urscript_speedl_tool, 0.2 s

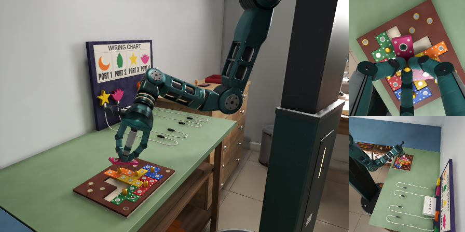R -145 336 614, -34 92 -19, -6 18 98, 6, tips 0 -11 151, 10 6 152, -10 6 152. Base. Camera 444, 0 33 95, 100 0 0

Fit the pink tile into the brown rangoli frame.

speedl(in_tool([0.033, -0.061, 0.105, -0.27, -0.81, -0.60]), a=5)
rq_move(202)
set_thumb([0.000, 0.000, 0.000])
set_index([0.000, 0.000, 0.000])
set_middle([0.000, 0.000, 0.000])
set_base([0.000, 0.000, 0.00])
